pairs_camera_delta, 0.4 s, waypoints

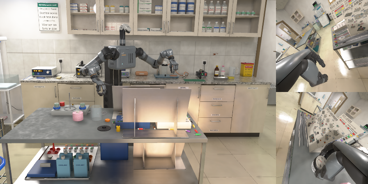R -327 6 2026, -1 97 24, 80 15 -58, 42, tips 17 17 123, 26 76 124, 6 75 125, -14 43 56. L 368 -212 2420, -1 97 24, -49 -21 85, 12, tips 17 -27 123, 25 -66 125, 6 -44 75, -13 -40 67. Base. Camera 656, 2 -97 -24

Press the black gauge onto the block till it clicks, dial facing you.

R: position x=-140 y=+35 z=-2 rotation rx=+0.0 ry=+1.5 rz=+0.7 grip=-15 thumb thumb_x=+2 thumb_y=+20 thumb_z=-4 index index_x=-1 index_y=-10 index_z=-2 middle middle_x=+0 middle_y=-9 middle_z=-3 ring ring_x=+0 ring_y=+0 ring_z=+0 | L: position x=+0 y=+0 z=+0 grip=+1 thumb thumb_x=+0 thumb_y=+0 thumb_z=+0 index index_x=+0 index_y=+0 index_z=+0 middle middle_x=+0 middle_y=+0 middle_z=+0 ring ring_x=+0 ring_y=+0 ring_z=-1 | base forward=+0 left=+0 turn_left=+0.0
